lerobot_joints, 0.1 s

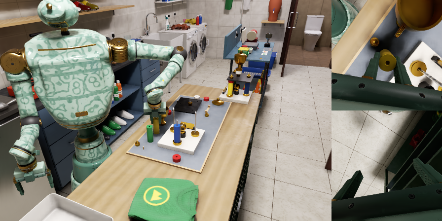R joints 6 2 -3 100 48 -127 49, 374 -235 806, 0 0 -100, 0 100 0, 110. L joints 68 79 -94 128 108 -102 65, 244 363 947, -28 9 -96, 30 95 0, 29. Torso joints 414. Base. Camera 1295 78 1581, -84 27 -46, 32 95 -3
{"right_j1.pos": 6.3, "right_j2.pos": 2.1, "right_j3.pos": -3.2, "right_j4.pos": 99.6, "right_j5.pos": 47.7, "right_j6.pos": -127.4, "right_j7.pos": 48.9, "right_grip.pos": 100, "left_j1.pos": 67.6, "left_j2.pos": 79.2, "left_j3.pos": -93.8, "left_j4.pos": 128.4, "left_j5.pos": 108.4, "left_j6.pos": -102.0, "left_j7.pos": 65.1, "left_grip.pos": 26, "t1.pos": 413.9, "forward.pos": 0.0, "left.pos": 0.0, "turn_left.pos": 0.0}

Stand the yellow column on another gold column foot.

{"right_j1.pos": 6.2, "right_j2.pos": 2.1, "right_j3.pos": -3.2, "right_j4.pos": 99.6, "right_j5.pos": 47.7, "right_j6.pos": -127.4, "right_j7.pos": 48.9, "right_grip.pos": 100, "left_j1.pos": 71.7, "left_j2.pos": 81.5, "left_j3.pos": -91.5, "left_j4.pos": 131.6, "left_j5.pos": 116.0, "left_j6.pos": -108.5, "left_j7.pos": 67.8, "left_grip.pos": 16, "t1.pos": 413.9, "forward.pos": 0.0, "left.pos": 0.0, "turn_left.pos": 0.0}
